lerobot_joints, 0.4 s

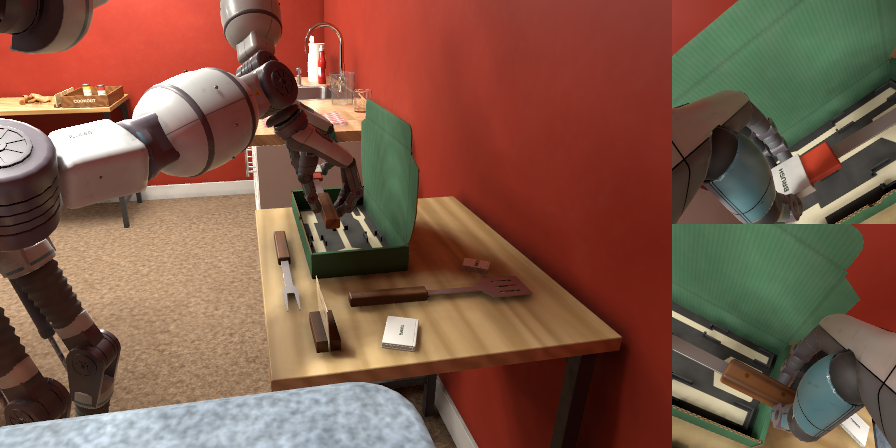R joints 74 25 -72 102 39 -77 54, 690 82 155, -7 2 -100, 95 32 -6, 22, tips 21 42 152, 29 84 154, 6 85 154. L joints -41 133 19 124 35 -51 120, 606 325 159, 1 2 -100, -94 -33 -1, 38, tips 20 -23 153, 30 -81 155, 5 -81 154. Torso joints 534. Base. Camera 900 -830 502, -19 90 -38, 98 20 -1
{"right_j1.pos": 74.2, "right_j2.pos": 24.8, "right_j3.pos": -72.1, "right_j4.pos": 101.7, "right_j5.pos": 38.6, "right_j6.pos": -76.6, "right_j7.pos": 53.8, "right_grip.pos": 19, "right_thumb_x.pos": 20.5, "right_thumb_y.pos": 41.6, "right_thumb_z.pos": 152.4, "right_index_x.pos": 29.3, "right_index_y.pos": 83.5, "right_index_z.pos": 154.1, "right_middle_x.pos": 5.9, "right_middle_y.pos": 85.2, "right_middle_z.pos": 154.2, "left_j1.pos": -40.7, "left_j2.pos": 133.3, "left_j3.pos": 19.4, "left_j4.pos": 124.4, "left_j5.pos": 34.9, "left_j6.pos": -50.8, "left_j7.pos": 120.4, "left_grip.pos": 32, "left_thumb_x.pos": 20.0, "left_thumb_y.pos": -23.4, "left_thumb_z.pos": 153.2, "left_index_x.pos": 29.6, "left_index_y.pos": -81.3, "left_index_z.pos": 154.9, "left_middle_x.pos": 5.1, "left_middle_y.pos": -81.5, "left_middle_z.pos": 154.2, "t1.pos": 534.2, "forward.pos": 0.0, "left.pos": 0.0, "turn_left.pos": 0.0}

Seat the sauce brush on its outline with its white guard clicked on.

{"right_j1.pos": 74.1, "right_j2.pos": 24.6, "right_j3.pos": -72.1, "right_j4.pos": 101.8, "right_j5.pos": 38.7, "right_j6.pos": -76.5, "right_j7.pos": 53.9, "right_grip.pos": 6, "right_thumb_x.pos": 26.6, "right_thumb_y.pos": 67.5, "right_thumb_z.pos": 143.4, "right_index_x.pos": 29.0, "right_index_y.pos": 63.6, "right_index_z.pos": 147.9, "right_middle_x.pos": 6.5, "right_middle_y.pos": 76.5, "right_middle_z.pos": 151.7, "left_j1.pos": -41.4, "left_j2.pos": 134.0, "left_j3.pos": 20.3, "left_j4.pos": 124.2, "left_j5.pos": 35.2, "left_j6.pos": -50.9, "left_j7.pos": 120.8, "left_grip.pos": 19, "left_thumb_x.pos": 23.6, "left_thumb_y.pos": -58.3, "left_thumb_z.pos": 144.2, "left_index_x.pos": 29.5, "left_index_y.pos": -61.3, "left_index_z.pos": 148.7, "left_middle_x.pos": 5.8, "left_middle_y.pos": -69.5, "left_middle_z.pos": 149.3, "t1.pos": 534.3, "forward.pos": 0.1, "left.pos": 0.0, "turn_left.pos": 0.0}
